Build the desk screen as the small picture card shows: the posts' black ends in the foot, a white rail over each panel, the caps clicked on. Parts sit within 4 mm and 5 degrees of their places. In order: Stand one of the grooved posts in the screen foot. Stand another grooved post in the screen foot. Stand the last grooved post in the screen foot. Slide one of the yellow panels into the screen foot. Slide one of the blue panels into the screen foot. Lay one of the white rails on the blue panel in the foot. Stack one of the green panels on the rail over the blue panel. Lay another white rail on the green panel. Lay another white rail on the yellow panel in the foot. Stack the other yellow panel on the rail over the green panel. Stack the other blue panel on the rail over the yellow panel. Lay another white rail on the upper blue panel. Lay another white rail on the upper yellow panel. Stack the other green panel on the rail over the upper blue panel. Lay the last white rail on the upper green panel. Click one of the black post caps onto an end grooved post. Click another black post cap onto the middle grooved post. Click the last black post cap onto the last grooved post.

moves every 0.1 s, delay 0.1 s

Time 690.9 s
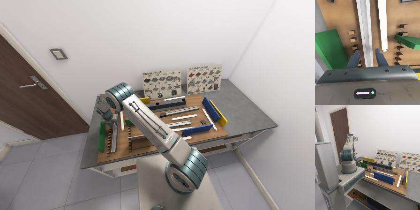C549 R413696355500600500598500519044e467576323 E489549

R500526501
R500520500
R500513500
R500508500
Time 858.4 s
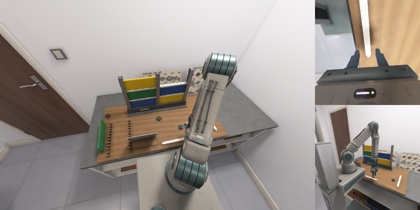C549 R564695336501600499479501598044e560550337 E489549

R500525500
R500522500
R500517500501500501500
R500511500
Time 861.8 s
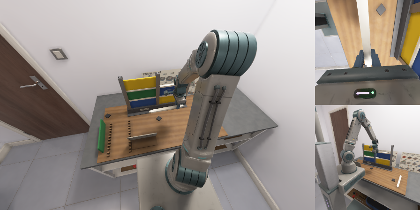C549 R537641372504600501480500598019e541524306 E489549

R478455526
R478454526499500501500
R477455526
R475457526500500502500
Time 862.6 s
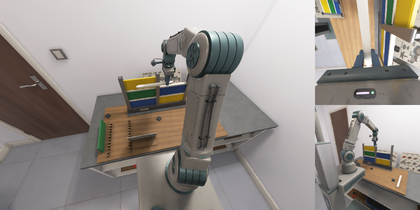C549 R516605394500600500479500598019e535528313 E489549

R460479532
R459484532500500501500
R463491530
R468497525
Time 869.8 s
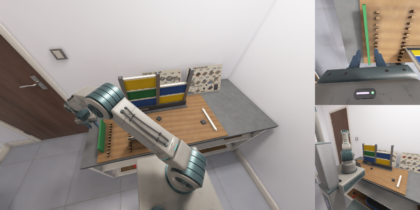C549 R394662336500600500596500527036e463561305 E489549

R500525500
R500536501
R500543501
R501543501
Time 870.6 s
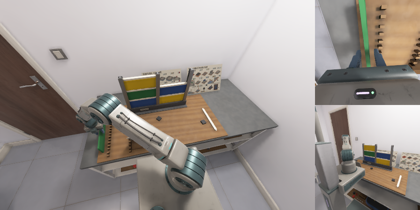C549 R394690336501600499596500527036e456577308 E489549

R500514500
R500509500
hold
hold
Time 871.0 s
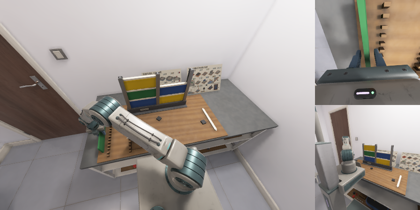C549 R393695336500600500596500527036e455580309 E489549

R501500500500500501464
hold
hold
hold
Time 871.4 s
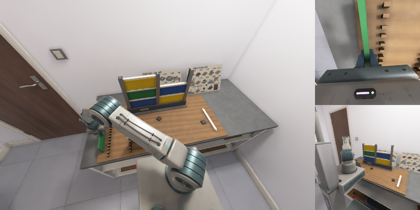C549 R394695336499600500596501527012e456580309 E489549

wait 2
R500495500
R500490500
R500482500
R501477500500499500500
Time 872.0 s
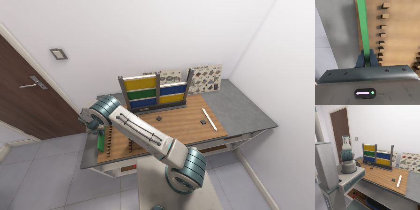C549 R394691336500600500596501527012e456578309 E489549

R504475502500498499500
R509475505500496499500
R516472509499493500500
R522468513499490500500
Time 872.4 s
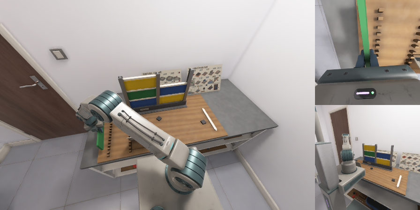C549 R397681338500600499595500533012e461569309 E489549

R529462517499487500500
R533460519499486499500
R535459521499485499500
R537460522499485499500
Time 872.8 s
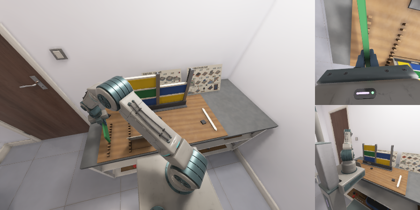C549 R410665346501600498586500550012e473556313 E489549

R538462522499486499500
R539463522499486499500
R539464522499486499500
R540465523499487499500
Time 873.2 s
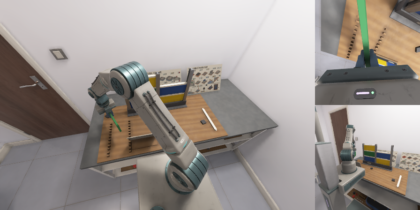C549 R426650355502600497574500567012e487545316 E489549

R541467523500487499500
R542467524500487500500
R542467524500487500500
R542467524500488499500
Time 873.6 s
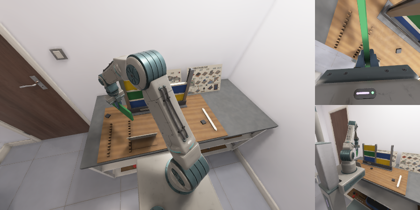C549 R442636365503600497560500580012e500537316 E489549

R541467523500488499500
R540466523500488499500
R540465522500488499500
R540464522500488499500
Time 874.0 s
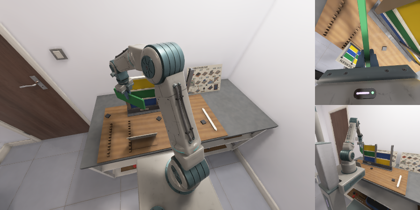C549 R459622375504600498545500589012e510532314 E489549

R539463521499488500500
R538462521500488500500
R538463522500488500500
R539464522500488499500
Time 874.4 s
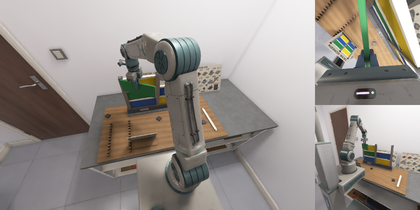C549 R475607384504600498529500596012e519529313 E489549

R540466524500488500500
R541468525500488500500
R543471525500489500500
R544475526501489500500
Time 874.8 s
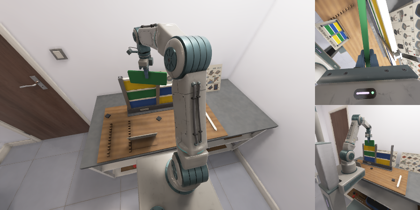C549 R491594394505600499512501599012e525529315 E489549

R545479528501489501500
R546483529500489501500
R547488530500490501500
R547491531500490501500
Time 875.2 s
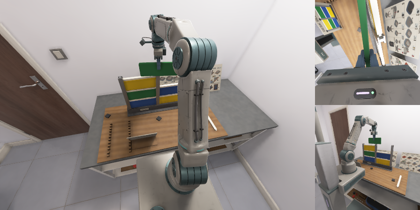C549 R510586406503600500496500600012e531533321 E489549

R547493531500490502500
R546496530500491502500
R541500527500493501500
R534502522501494501500
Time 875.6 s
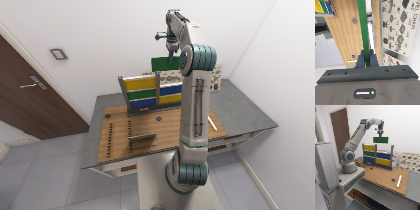C549 R528585418500600500483500599012e538542333 E489549

R524504516501495501500
R516505510
R508507505500499500500
R502507502
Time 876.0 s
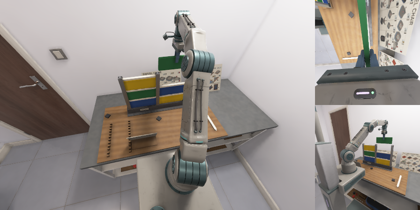C549 R536587424499600500479499598012e541547338 E489549

R500504500
hold
hold
R500503500499500500500
R500506500
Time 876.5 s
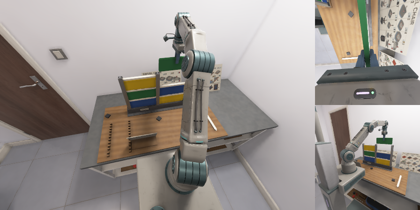C549 R536588424499600500479500598012e542547338 E489549

R500510500
R500511499
R500511499
R500513500
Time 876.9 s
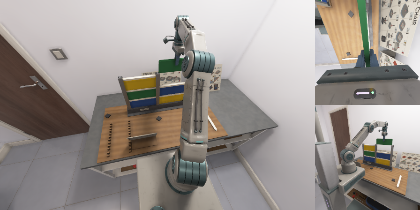C549 R536593424499600499479500598012e542547337 E489549

R500519500
R500526500
R500534500
R500539500
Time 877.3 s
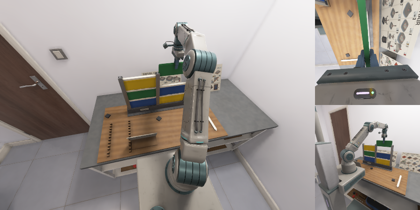C549 R536602424499600499479500598012e543546337 E489549

R500538500
R500534499
R500527499
R500521500
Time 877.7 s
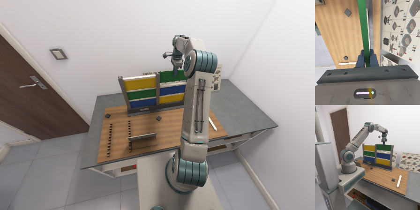C549 R536617424499600499479501598012e544547338 E489549

R500514500
R500509500
hold
hold
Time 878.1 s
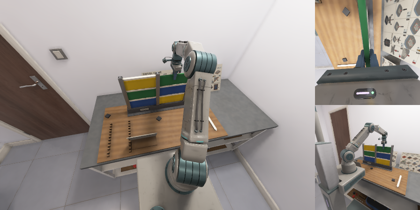C549 R536622424500600500479500598012e544548338 E489549

hold
R500502500499500500516
hold
hold
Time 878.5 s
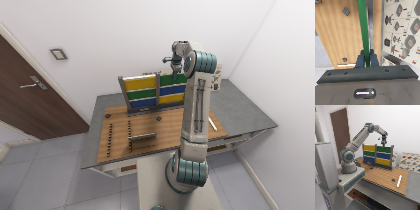C549 R536623424500600499479501598028e544548339 E489549

hold
hold
R500495499
R500488500
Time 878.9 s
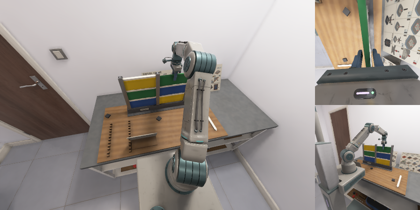C549 R536622424500600499479501598028e544548338 E489549

R500476500
R499468500
R499467500
R501472499
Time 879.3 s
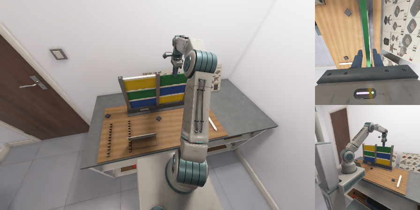C549 R536611424500600499479501598028e543547337 E489549

R506480498500502500500
R512486495500505500500
R523492490500510500500
R533496485500513500500
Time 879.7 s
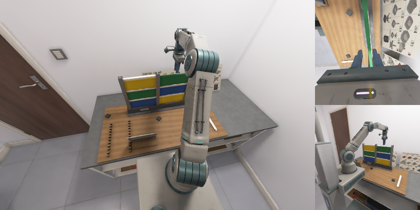C549 R541604422500600499486501599028e545544335 E489549

R541501481500517500500
R545505480500519500500
R545511480500519500500
R545516480500519500516
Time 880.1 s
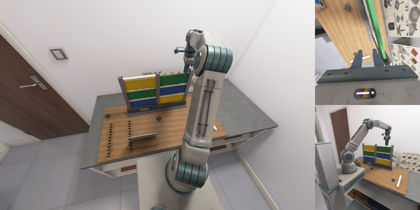C549 R558606414499600500511501599028e551539328 E489549

R544521480500519500500
R543526481500519499500
R541531482500519499500
R539536482500519500500
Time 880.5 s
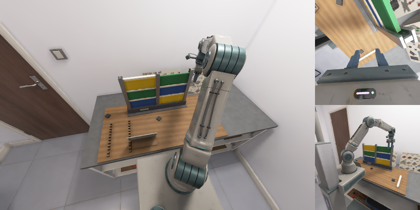C549 R576617407500600500538500593044e556538324 E489549

R538539483500518500500
R537540483500518500500
R536540484500518500500
R536540483500518500500
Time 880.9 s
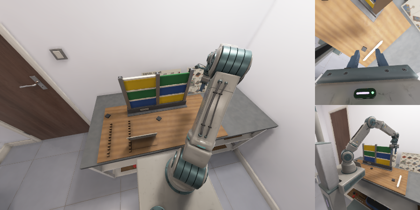C549 R592633400499600500561501579044e562541325 E489549

R537540483499518499500
R536540483499518499500
R535540484500518500500
R534541484501519500500
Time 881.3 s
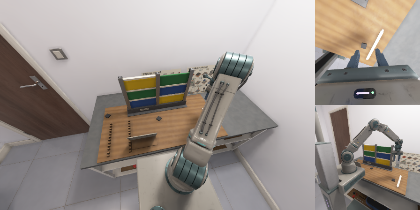C549 R607650393499600499579501561044e570547329 E489549

R532543485500519500500
R528545487500519500500
R525545489500518500500
R521543490501517500500
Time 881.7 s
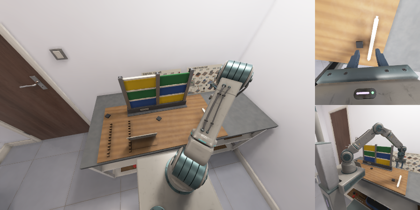C549 R619668388499600499593501537044e578557333 E489549

R516537492500514499500
R511530495500510499500
R506521498500506500500
R503513498501503500500
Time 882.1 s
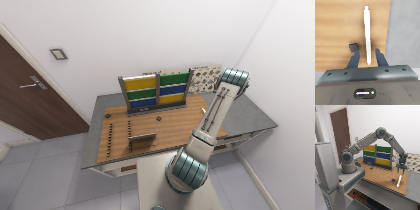C549 R624681386499600500598501522044e582565336 E489549

R501506499
hold
hold
hold
R500505500
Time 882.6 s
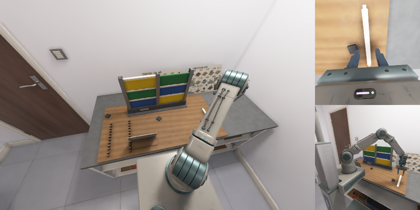C549 R625683386499600500598500521044e583566336 E489549

R500513500499501500500
R500525499
R500533499
R500536499
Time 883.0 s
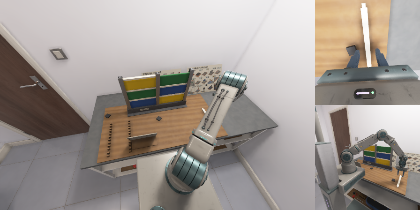C549 R625690386499600499598501520044e585572339 E489549

R500534499
R500528500
R499522500
R500514500
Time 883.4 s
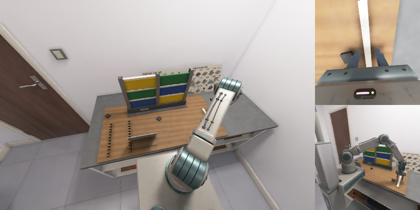C549 R625703386499600499598501520044e587580342 E489549

R500509500
R500504500
hold
hold
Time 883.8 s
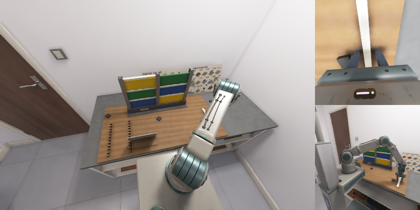C549 R625707386499600499598501520044e587582342 E489549

R500500500500500500460
R500500500500500500460
R500500500500500500471
hold
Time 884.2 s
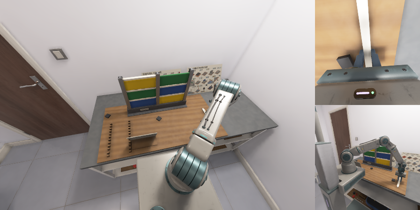C549 R625707386500600499598501520019e588582342 E489549

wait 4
R500495499
R500490499
R500481500
R499474500
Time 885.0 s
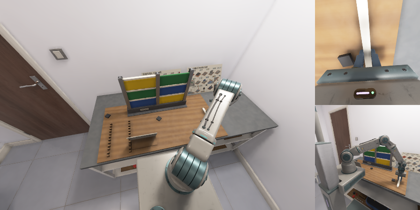C549 R625703385500600500598501520019e587579341 E489549

R498469502500498500500
R495469502499496500500
R490465504499492500500
R485459507499488500500
